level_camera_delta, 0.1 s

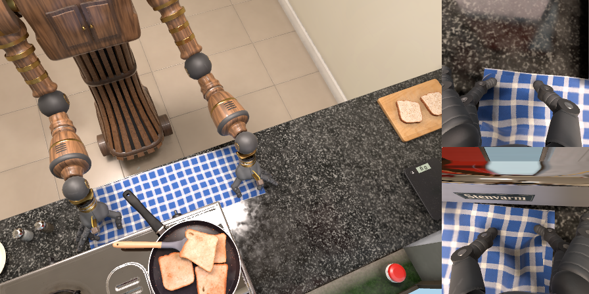R -313 1237 167, 26 86 -43, -88 2 -48, 64, tips 0 -41 145, 23 103 129, 0 41 147, -23 103 129. L 192 1237 324, 16 87 -47, -93 -3 -37, 64, tips 0 41 145, 23 -102 129, 0 -41 147, -23 -102 129. Camera 1257, 6 93 37, 100 -7 0

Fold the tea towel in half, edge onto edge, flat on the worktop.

R501502500500500500505t500500500i500500500m500504500r500500501 L501501500500500500502t500500500i500500500m500499500r500500500
